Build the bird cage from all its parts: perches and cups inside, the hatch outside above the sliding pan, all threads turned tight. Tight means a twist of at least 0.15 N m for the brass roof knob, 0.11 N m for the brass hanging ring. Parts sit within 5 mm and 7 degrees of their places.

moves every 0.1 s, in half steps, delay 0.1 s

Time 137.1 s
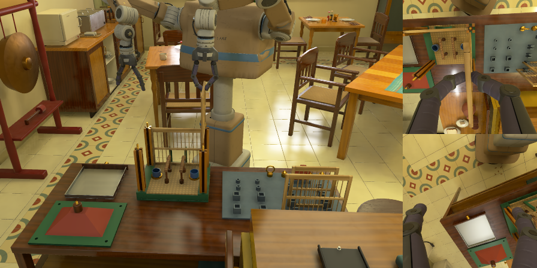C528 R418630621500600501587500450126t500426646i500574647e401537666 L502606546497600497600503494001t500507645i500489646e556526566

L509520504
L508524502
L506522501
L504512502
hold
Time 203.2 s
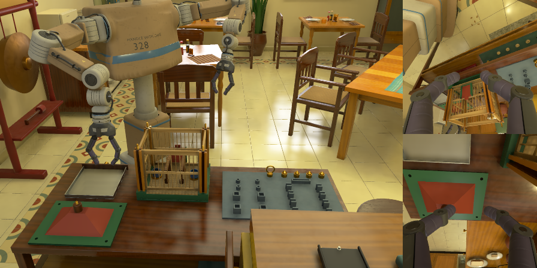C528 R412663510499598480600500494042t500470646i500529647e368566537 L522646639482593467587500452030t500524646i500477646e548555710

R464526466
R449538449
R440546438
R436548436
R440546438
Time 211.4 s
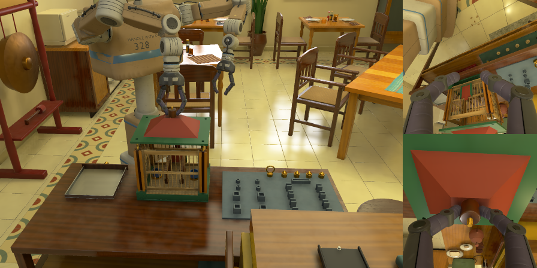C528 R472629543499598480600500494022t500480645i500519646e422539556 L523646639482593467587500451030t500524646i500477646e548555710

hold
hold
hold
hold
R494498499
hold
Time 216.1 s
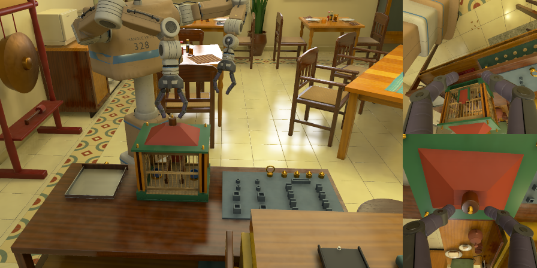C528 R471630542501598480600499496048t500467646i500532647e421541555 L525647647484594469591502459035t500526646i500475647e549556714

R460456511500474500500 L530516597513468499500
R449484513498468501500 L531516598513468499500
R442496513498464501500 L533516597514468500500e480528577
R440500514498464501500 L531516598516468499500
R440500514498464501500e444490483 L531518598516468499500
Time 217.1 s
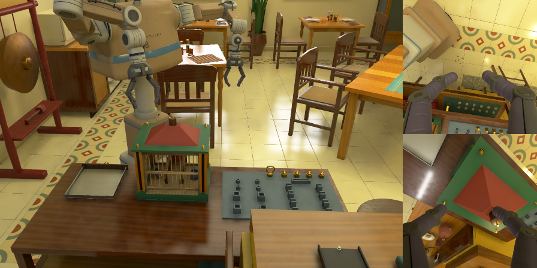C528 R445622550514597481584499554069t500457646i500542647e391532546 L544658700497599488598505518036t500527646i500474646e535568755

R446500515498464501500 L534516595515468498500
R447498514498466501500 L530516590515472498500
R457498511500474500500 L523512571511478498500
R469498508500482500500 L515506550508484497500
R483498503 L507502526506490498500
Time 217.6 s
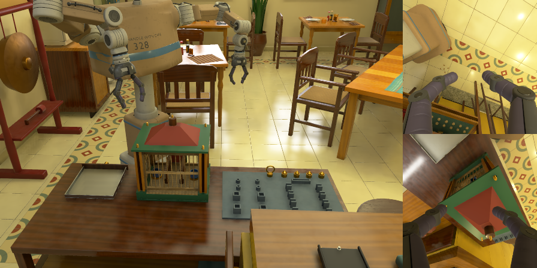C528 R433622554519597484564499576069t500457646i500542647e375535544 L552662723499600498590501543036t500527646i500474646e527571764

hold
R497500499
hold
R496498500500498500500
hold
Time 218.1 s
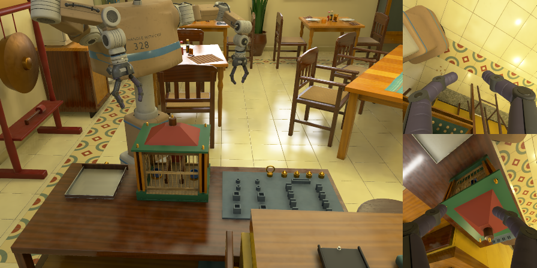C528 R432623554519597485563500578069t500457646i500542647e373536544 L553663725500600500589500545036t500527646i500474646e526572765

R496498500500500500500 L496496498
L495494496
R497498499
hold
hold
L496498500 B500500499
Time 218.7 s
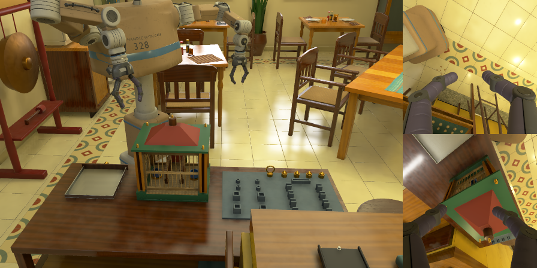C528 R432623554519597485562500578069t500457646i500542647e373536544 L553662724500600500589500545036t500527646i500474646e526572765

B500501495
B500502488
B501503480
B501504473
B501506466
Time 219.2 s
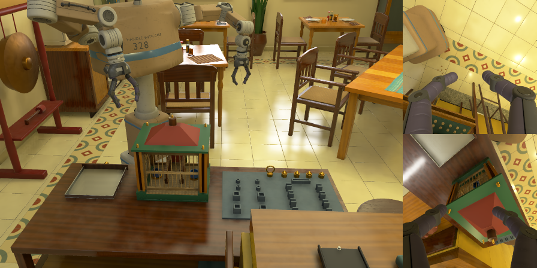C528 R427622554519597484566500575069t500457646i500542647e369536546 L556663719500600500591500541036t500527646i500474646e530572761

B501507459
B502508451
B502509445
B502509439
B502510435
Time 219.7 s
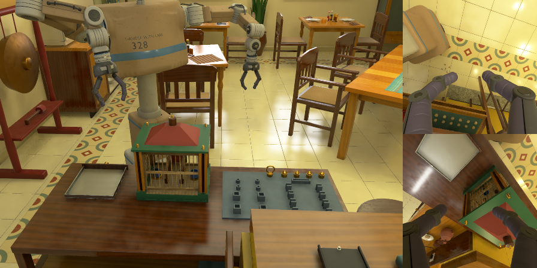C528 R412622557515597481578500562069t500457646i500542647e354536559 L567663697500600500597500524036t500527646i500474646e548572745

B502511430
B503512427
B503512422
B503513420
B503513418
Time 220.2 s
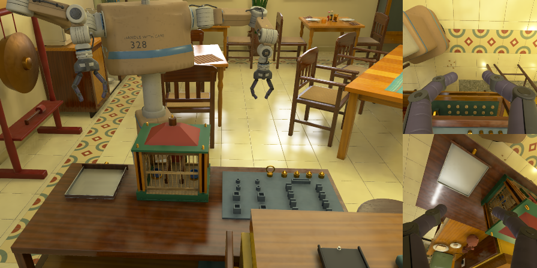C528 R389622568510597477592500539069t500457646i500542647e334536585 L576663661500600501600500497036t500527646i500474646e571572712

B503513416
B503513417
B503514416
B503513417
B503512420
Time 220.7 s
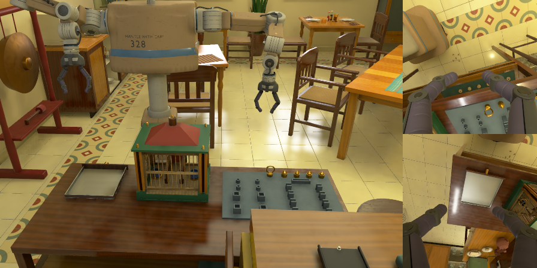C528 R367623588502597475600500508069t500457646i500542647e320536620 L574663617500600501594500466036t500527646i500474646e585572668

B503513421
B503512425
B503512427
B502511433
B502510437
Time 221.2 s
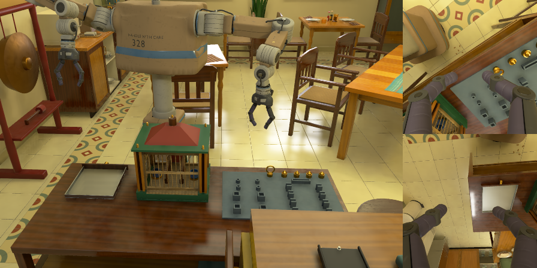C528 R354623610495597476598500480069t500457646i500542647e318536656 L561663580500600501581500441036t500527646i500474646e585572625

B502509441
B502508449
B502507454
B501506462
B501505468
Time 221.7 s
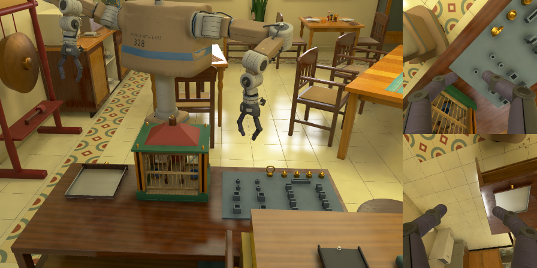C528 R349622628490597477592500461069t500457646i500542647e323536680 L545663557500600500567500426036t500527646i500474646e578572595

B501504477
B500503484
B500502491
hold
hold
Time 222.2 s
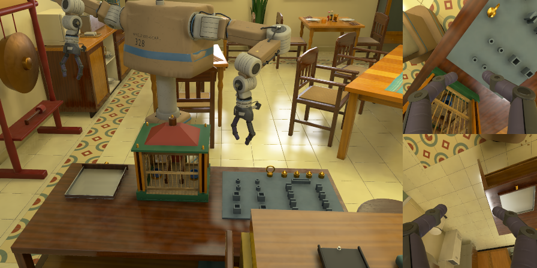C528 R348622634489597478589500454069t500457646i500542647e326536690 L539663550500600500562500422036t500527646i500474646e573572583

hold
hold
R499498503500492500500 L512504504500490500500
R499498503500480500500 L524514504500480500500
R500498504500472500500 L534520505500470500500
R499498506500468500500 L539524506500464500500
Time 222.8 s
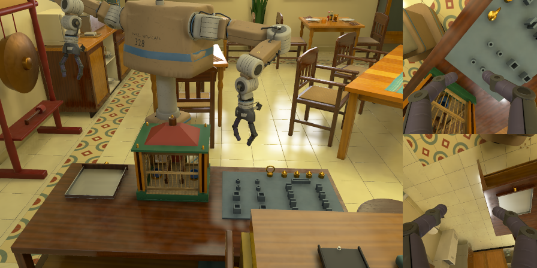C528 R348623634490597478592500461069t500457646i500542647e326537691 L542664550500600501568500426036t500527646i500474646e574572585

R498498504500464500500 L544526506497462499500
R498498501500464500500 L544526506497462499500
R499498503500464500500 L544526506500460500500
R499498503499464498500 L542526507500462500500
R498498504499464498500 L542526507499462498500e502494499
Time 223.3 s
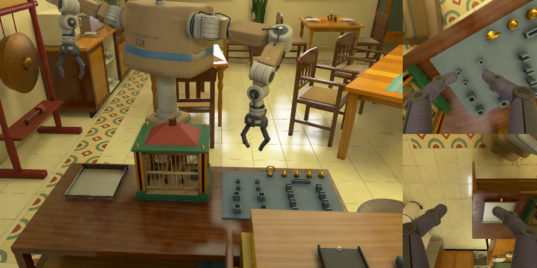C528 R348622634498597476600500493069t500457646i500542647e324541696 L553672551500600501589500455036t500527646i500474646e576573589

R498498504500464500500 L543524504497462499500e500490496
R498498504500464500500 L544526506498462501500e498492494
R499498503500464500500 L544526506500462500500
R499498503500464500500 L544526506499460498500
R498498501500464500500e500498500 L543526504497462499500
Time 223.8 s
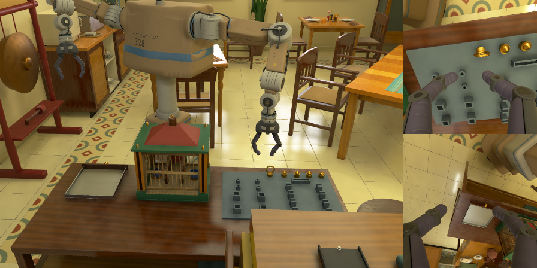C528 R348622634507597476596499526069t500457646i500542647e323543699 L565680552500600501599500489036t500527646i500474646e576571588

R497498502500464500500 L544526506498462501500e494496483
R499498503498464501500 L545526507500462500500e488498474
R499500503498464501500 L544528506499460498500e486506478
R498500504500466500500 L543526504499460498500e487512480
R498498504500474500500 L541524505499462498500
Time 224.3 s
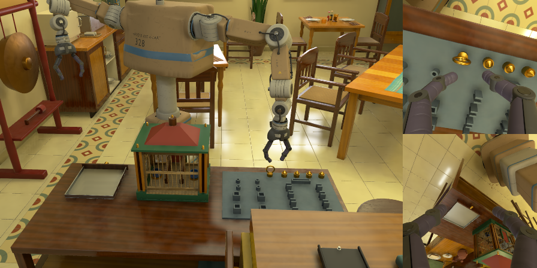C528 R348623633514597479582500557069t500457646i500542647e323543699 L577688552500600501597500525036t500527646i500474646e574572584

R499498503500482500500 L539522506498466501500
L532518506498472501500
L522512505500480500500
R499498506500500500500 L511504503499490498500
hold
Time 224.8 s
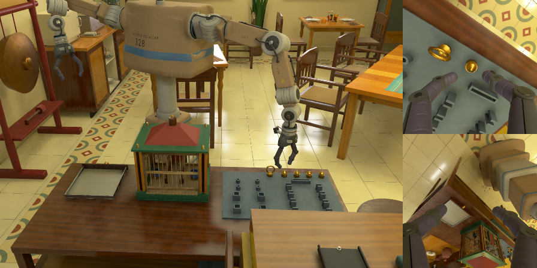C528 R348623633517597482573500568069t500457646i500542647e323543698 L586695553500600501586500551036t500527646i500474646e570576579

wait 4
L499498503
hold
R499498503 L499498503
hold
hold
L501512502
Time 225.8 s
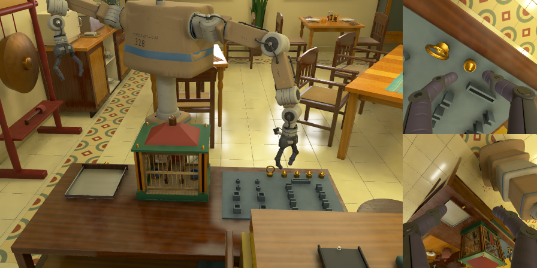C528 R347623633517597482573500568069t500457646i500542647e323543698 L587695553500600500585500552036t500527646i500474646e570576579

L501528502
L498534501
L499532503498498501500e486536492
L499528503e490534499
L500522504
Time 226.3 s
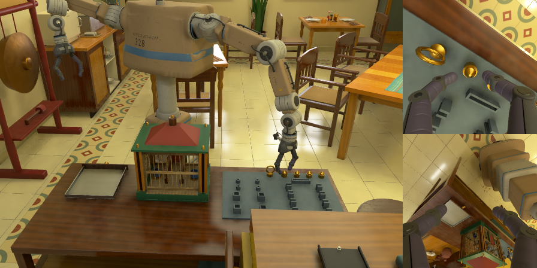C528 R347623633517597482573500568069t500457646i500542647e323543698 L587702553500600500585500553036t500527646i500474646e566583576

L499510503
L499502503500500500500
hold
Lt500494500i500505500
hold
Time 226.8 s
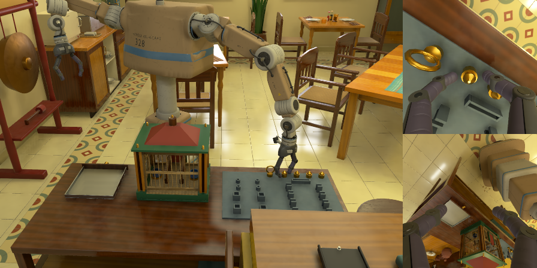C528 R347623633517597482573500568069t500457646i500542647e323543698 L587706553500600500585500553036t500527646i500474646e565587575

Lt500494500
Lt500494500i500505500
Lt500494500i500505500
Lt500494500i500505500
Lt500497499i500504499
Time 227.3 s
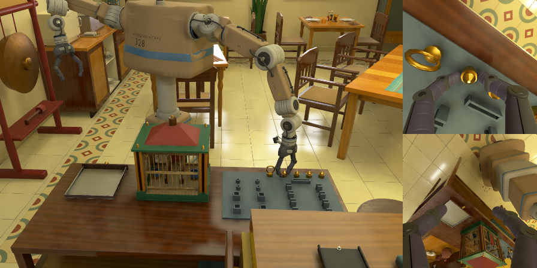C528 R348623633517597482573500568069t500457646i500542647e323543698 L587706553500600500585500553021t500518647i500480647e565587575

Lt500493497i500512496
Lt500488494i500519492
Lt500487494i500520492
Lt500487494i500520492
Lt500487495
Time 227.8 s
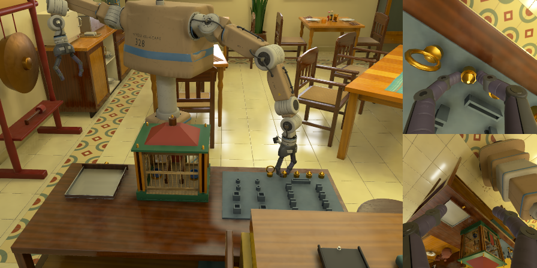C528 R348623633517597482573500568069t500457646i500542647e323543698 L587706553500600500585500553018t500516646i500481646e565587575

hold
hold
L499468503
L498436501500498500500
L493412500500492500500
L481398496500488500500
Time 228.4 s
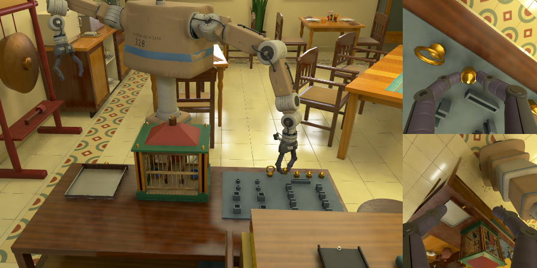C528 R348622633517597482573500568069t500457646i500542647e323543698 L587700552500600500584500554018t500516646i500481646e568580577

L453408482501486502500
Re501498497 L429424469501486502500e509472514
L416434461502486499500
L415438459502486499500
L412440458501486502500
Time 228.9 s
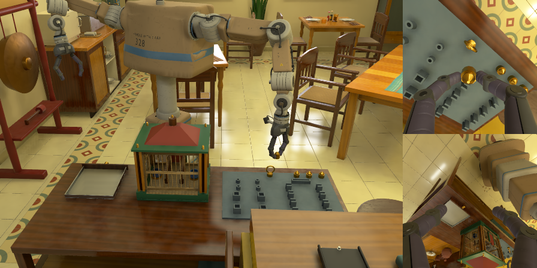C528 R347622633517597482573500568069t500457646i500542647e323543698 L573677546500600500577500564018t500516646i500481646e575568585

L413440463501486502500
L412438461500486500500
L412438461500486500500
L412438461500486500500
L417442462502488499500
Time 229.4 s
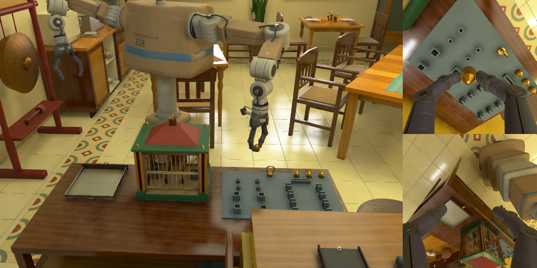C528 R348622634517597482573500568069t500457646i500542647e323543698 L550661534500600499568500573018t500516646i500481646e570569579

L428450468503488501500e456498449
Re499496498 L436456474501490502500e458478456
Re502498496 L445460476500492500500e459468462
L434454473500490500500e447464458
L417450469500488500500e435456453
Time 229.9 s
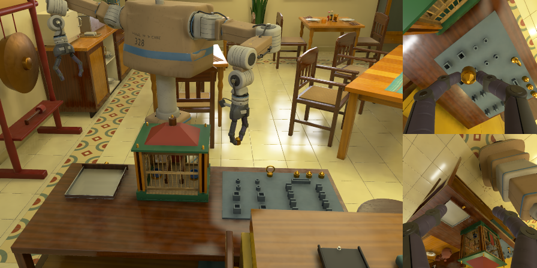C528 R347623633517597482573500568069t500457646i500542647e323543698 L531649525500600501560500580018t500516646i500481646e560567567

L403454469500486500500e420450451
L393462473500486500500e410450455
L390474479498486501500e404456461
L393486487498486501500e404470468
L392490490498486501500
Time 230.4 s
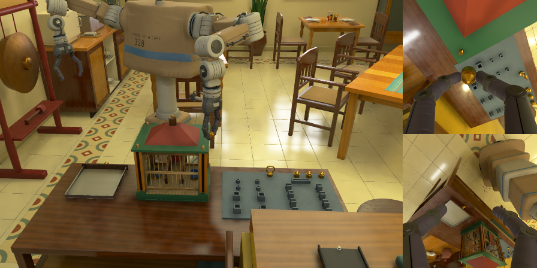C528 R347623633517597482573500568069t500457646i500542647e323543698 L505639517500600500550499587018t500516646i500481646e539554555

L388492490500486500500
L388496495500486500500
L390500498498486501500
L391506507499486503500
L394512515499486503500
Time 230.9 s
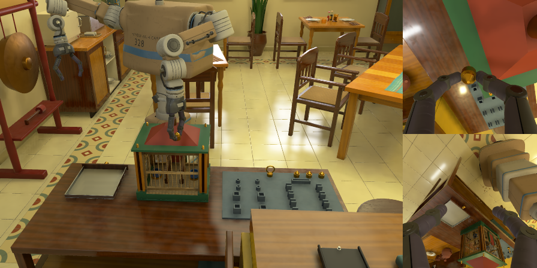C528 R347623633517597482573500568069t500457646i500542647e323543698 L475638514501600500538499593018t500516646i500481646e512553550

L398518522498486501500
L403520526498488501500
L422518526500490500500
L446514520500492500500
L472508513
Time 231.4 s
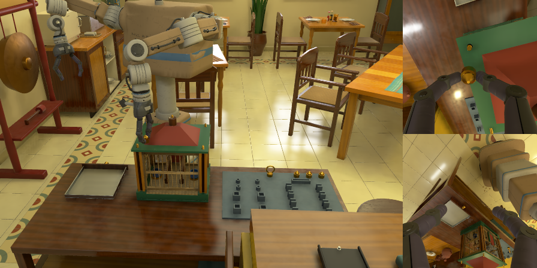C528 R347623634517597482573500568069t500457646i500542647e323543699 L448643519501600501526499596018t500516646i500481646e486559553

R506496501 L494500506
hold
hold
L504498502
hold
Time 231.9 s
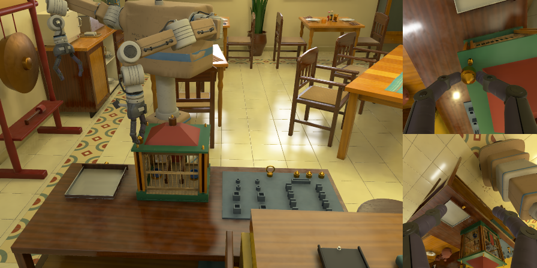C528 R347623634517597482573500568069t500457646i500542647e323543699 L443645520500600501525499597018t500516646i500481646e482561555

hold
L502500506
L498500508
L496502509
L497502507
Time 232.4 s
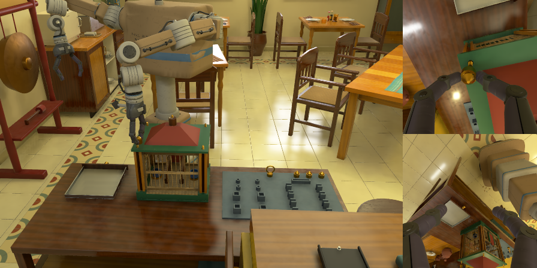C528 R347623634517597482573500568069t500457646i500542647e323543699 L442645520500600500525499597018t500516646i500481646e481561555

L497502507
L500502507
L502504506
L503506505
L505508504
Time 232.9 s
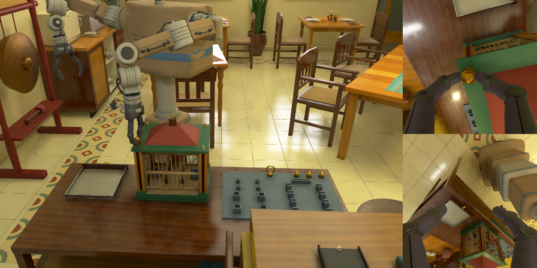C528 R347623634517597482573500568069t500457646i500542647e323543699 L441646521500600501525499597018t500516646i500481646e480562556

L505508504
L505508504
L505508504
L505508504e493500504
L507506503e494502502
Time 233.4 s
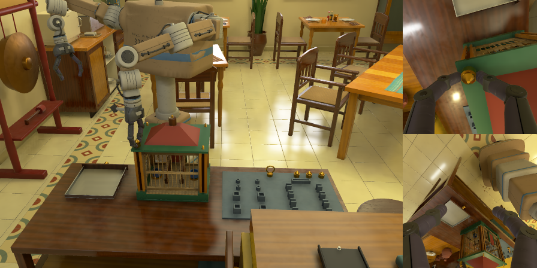C528 R347623634517597482573500568069t500457646i500542647e323543699 L441649521500600500525499597018t500516646i500481646e479564556

L505496504e491508501
hold
hold
hold
hold
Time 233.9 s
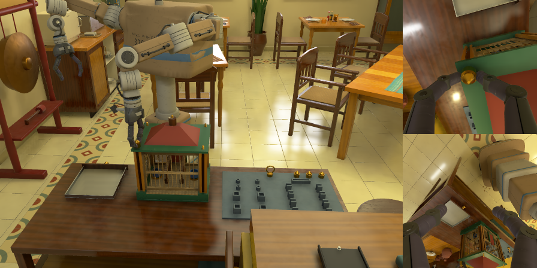C528 R347623634517597482573500568069t500457646i500542647e323543699 L441649521500600500525500597018t500516646i500481646e479564556

hold
L507498503500522500500
L507498503500548500500t500488496
L506498501500576500500
L504498502500596500500t500489496i500518493
L505498504501606502500
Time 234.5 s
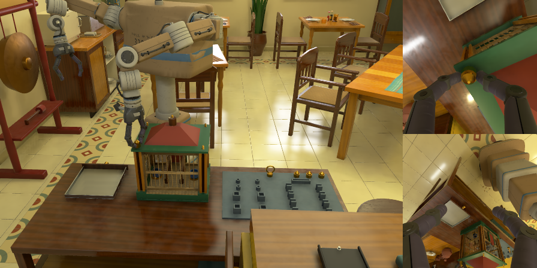C528 R347623634517597482573500568069t500457646i500542647e323543699 L441649521501600500555499584018t500516646i500482646e479563556

L507498503501608502500
L506498501500606500500e494496502
L506498501500608500500e490504504
L504498502500606500500e493506500
L504498502500606500500e493504500
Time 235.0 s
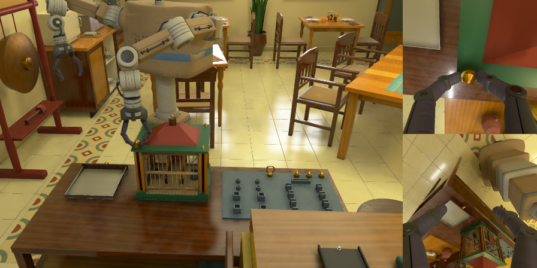C528 R347623634517597482573500568069t500457646i500542647e323543699 L441649521500600500600500499018t500516646i500482646e480560556

L505498504500610500500e492510503
L505498504500608500500
L506498501500608500500e492504503
L506498501500610500500
L505498504501608502500e493506504
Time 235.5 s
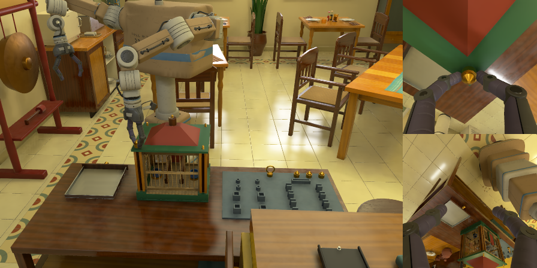C528 R347623634517597482573500568069t500457646i500542647e323543699 L441649521500600500554500416018t500516646i500482646e480560556

L505498504500610500500
L504498502500606500500e489508505
L504498502500608500500e489512505
L505498504500608500500
L505498504500606500500e492508503
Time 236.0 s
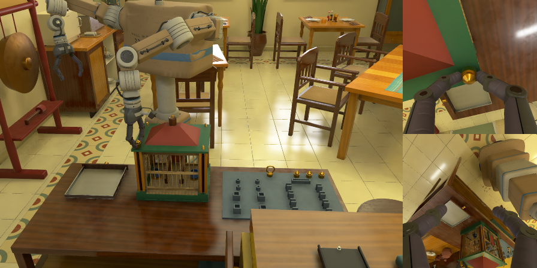C528 R347623634517597482573500568069t500457646i500542647e323543699 L440650521500600500457500410018t500516646i500482646e479560556

L505498504500610500500
L504500502501608502500e494506502
L504498502500608500500e492506503
L505498504500608500500i500517494e494508502
L505498504500610500500
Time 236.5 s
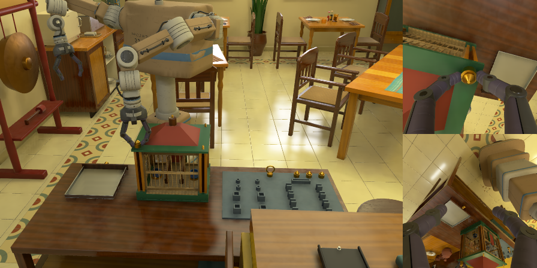C528 R347623634517597482573500568069t500457646i500542647e323543699 L440650521500600500401500486018t500516646i500482646e479560556

L505500504500606500500t500492497i500513496e496506500
L504498502500588500500t500497499i500505499
L506498501501562502500t500501500i500499500
L505498504500534500500t500503500i500497500
L505498504500506500500t500505500i500495500
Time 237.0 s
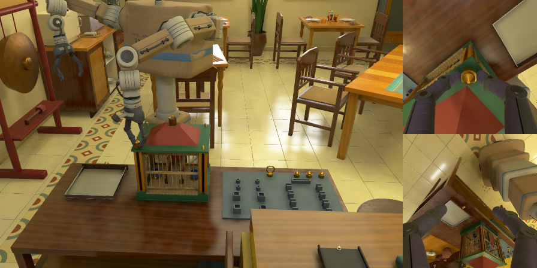C528 R347623634517597482573500568069t500457646i500542647e323543699 L440650521500600500424500565020t500517646i500480647e480559556

L504498502500478500500t500509500i500493500
L506498501500452500500t500507500i500496500
L504498502500424500500t500503500i500499500
L505498504500400500500
L505498504500392500500
